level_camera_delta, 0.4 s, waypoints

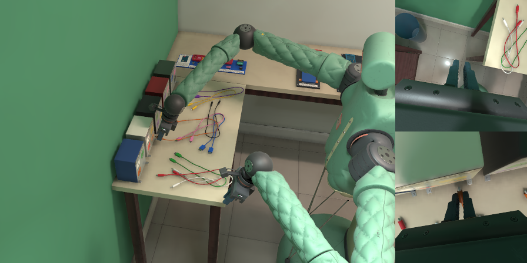R -155 1319 1385, -34 94 6, 18 0 98, 10. L 113 1167 915, -42 90 8, 18 0 98, 12. Base. Camera 1366, 1 68 73, 100 -1 0

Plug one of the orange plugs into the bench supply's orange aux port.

R492504501500500500490 L500500499500499500500 B500500500
